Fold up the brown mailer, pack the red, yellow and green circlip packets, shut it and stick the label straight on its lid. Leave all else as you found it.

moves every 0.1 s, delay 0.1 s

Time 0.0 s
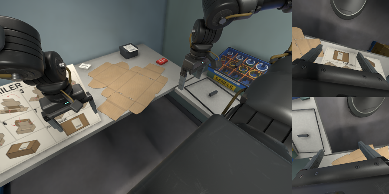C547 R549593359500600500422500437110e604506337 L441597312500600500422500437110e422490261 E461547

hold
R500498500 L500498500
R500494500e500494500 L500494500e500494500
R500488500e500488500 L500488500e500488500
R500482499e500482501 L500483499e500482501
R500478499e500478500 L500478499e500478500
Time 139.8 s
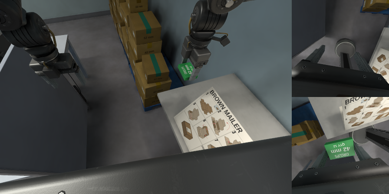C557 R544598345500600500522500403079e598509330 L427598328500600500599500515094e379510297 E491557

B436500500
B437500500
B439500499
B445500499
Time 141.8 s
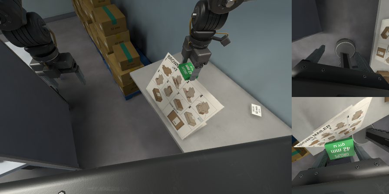C557 R544598345500600500522499403079e597509328 L427598328500600500599500515094e378510291 E491557

B500500433
B500500430
B500500428
R500500499 L500500500 B500500423
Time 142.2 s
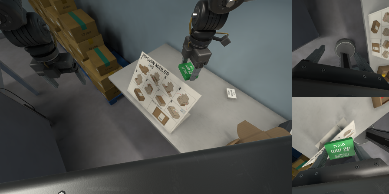C557 R544598345500600500522500403079e596509329 L427598328500600500599500515094e377510290 E491557

B500500421
B500500418
R501499499 B500500416
B500500416
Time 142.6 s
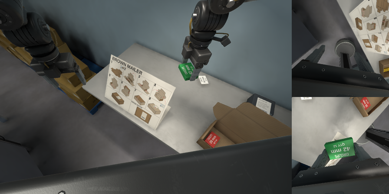C557 R544598345500600500522500403079e596509329 L427598328500600500599500515094e377510290 E491557

B500500417
B500500415
B500500416
B500500416
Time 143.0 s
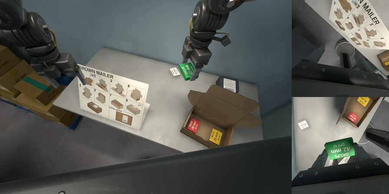C557 R544598345500600500522500403079e596509329 L427598328500600500599500515094e377510290 E491557

B500500418
B500500420
B500500422
B500500427
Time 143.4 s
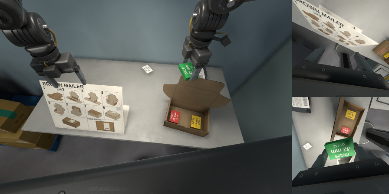C557 R544598345500600500522500403079e596509329 L427598328500600500599500515094e377510290 E491557

B500500429
B500500433
B500500437
B500500442
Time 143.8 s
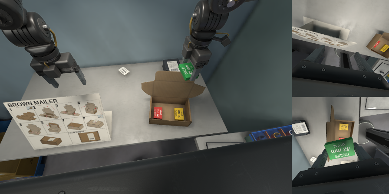C557 R544598345500600500522500403079e597509328 L427598328500600500599500515094e378510291 E491557

B500500447
R499499500 B500500452
B500500456
L499500499 B500500462
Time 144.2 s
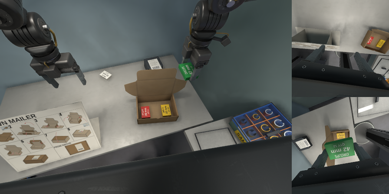C557 R544598345500600500522500403079e597509328 L427598328500600500599500515094e378510292 E491557

L499500499 B500500469
R499500500 B500500476
B500500482
B500500488
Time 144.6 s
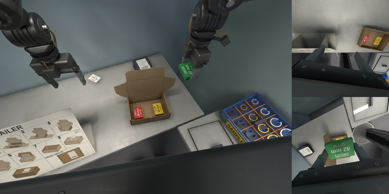C557 R544598345500600500522500403079e598509327 L427598328500600500599500515094e378510293 E491557

R498499500 L498500499 B500500494
hold
hold
hold
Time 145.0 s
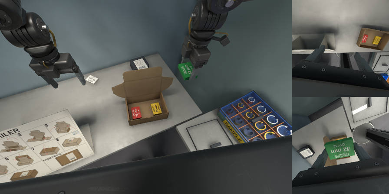C557 R544598345500600500522500403079e599509326 L427598328500600500599500515094e379510294 E491557

hold
R486518498
R471537495
R461550494
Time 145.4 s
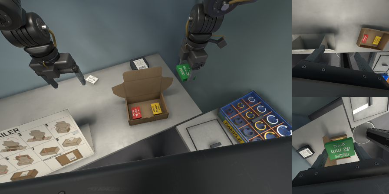C557 R540602345500600500522500403079e597510328 L426598328500600500599500515094e379510294 E491557

R459550495500501500500
R460551495e456533520
R463550495
R464550495501501501500
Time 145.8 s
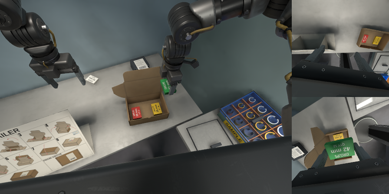C557 R525623342501600499521499402079e581523337 L427598328500600500599500515094e379510293 E491557

R463552496
R464552498
R465553500e460541503
R469554503e462540499
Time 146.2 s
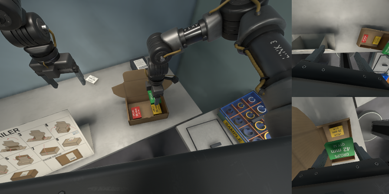C557 R510644341500600500521500402079e563540342 L427598328500600500599500515094e379510294 E491557

R474555505
R485556504
R495554502
R501550501
